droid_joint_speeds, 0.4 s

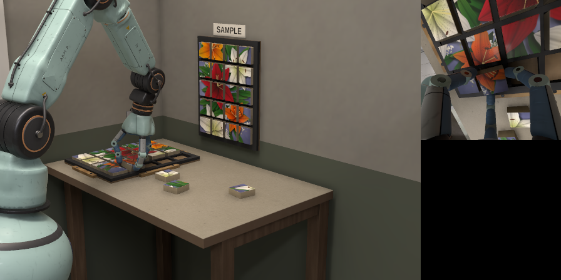R joints -17 22 111 11 44 54, 374 172 33, -15 15 -98, 69 -69 -21, 56, tips 0 -37 146, 32 17 146, -31 18 146. Torso joints 208. Base. Camera -569 -1231 542, 64 72 -26, 75 -67 -1

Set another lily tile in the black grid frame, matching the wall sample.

[-0.10, 0.01, 0.01, -0.27, -0.05, 0.32, 0.61, 0.000, -0.016, 0.004, 0.019, 0.011, 0.006, -0.017, 0.010, 0.005, 0.000, 0.000, 0.000, 0.000]
